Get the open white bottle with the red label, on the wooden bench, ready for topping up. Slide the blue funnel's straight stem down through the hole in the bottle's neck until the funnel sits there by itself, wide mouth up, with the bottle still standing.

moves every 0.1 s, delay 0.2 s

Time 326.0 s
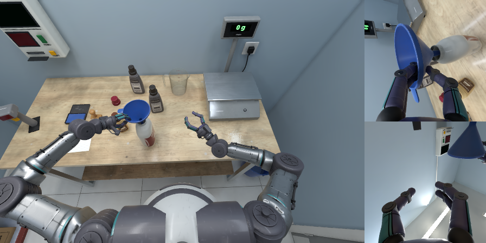C559 R510638342433474569428500430029t500479596i508520597m492520597e588635288 L446641339558558557460582458000t500505595i508495597m492496597e399609264

L500505500
L501502500
hold
hold
hold
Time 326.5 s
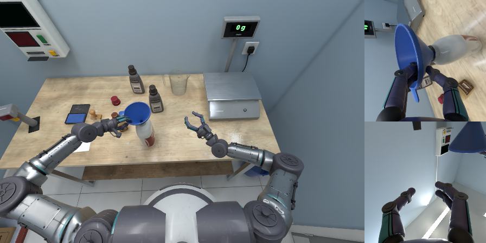C559 R510638342433474569428500430029t500479596i508520597m492520597e588635288 L446644339558557558461582459000t500505595i508495597m492496597e399610264

Lt500495498i500504498m500504498
Lt500499500i500501500m500501500
Lt500501500i500499500m500499500
hold
Lt500501499i500499499m500499499
Lt500501500
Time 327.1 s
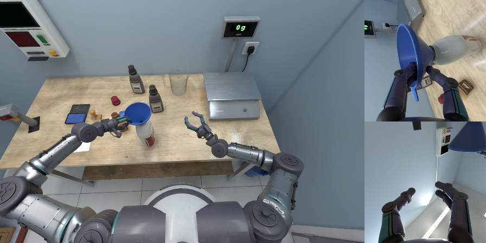C559 R510638342433474569428500430029t500479596i508520597m492520597e588635288 L446644339558557558461582459001t500506596i508494597m492494597e399610264

Lt500505500i500495500m500495500
Lt500510500i500491500m500491500
Lt500509500
Lt500505500
hold
hold
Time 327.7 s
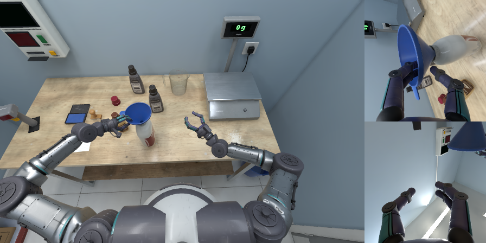C559 R510638342433474569428500430029t500479596i508520597m492520597e588635288 L446644339558557558461582459016t500515595i508487597m492487597e399610264

L498497497t500504500i500496500m500496500
L494491494t500505500i500495500m500495500
L489483489
L484478484
L482478481
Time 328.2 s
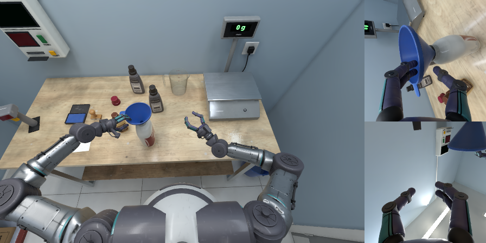C559 R510638342433474569428500430029t500479596i508520597m492520597e588635288 L444642338558557558461582459025t500519596i508482597m492483597e398610262

L482481481
L483486483
L487490487
L492495492
L497498496
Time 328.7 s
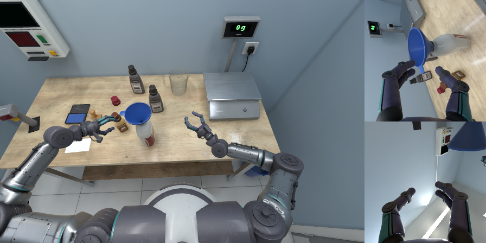C559 R510638342433474569428500430029t500479596i508520597m492520597e588635289 L435632329558557558461582459030t500521596i508480597m492480597e396612250

hold
hold
hold
hold
hold
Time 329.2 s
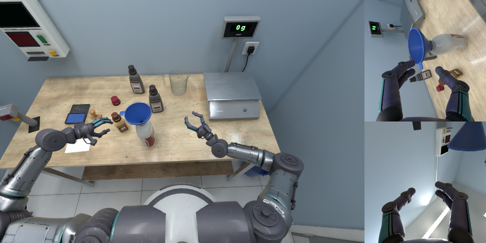C559 R510638342433474569428500430029t500479596i508520597m492520597e588635288 L433631326558557558461582459030t500521596i508480597m492480597e396613248

hold
hold
hold
hold
hold
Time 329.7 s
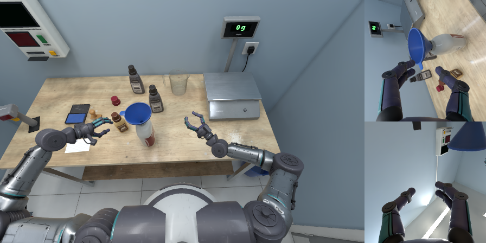C559 R510638342433474569428500430029t500479596i508520597m492520597e588635288 L433631326558557558461582459030t500521596i508480597m492480597e396613248

done
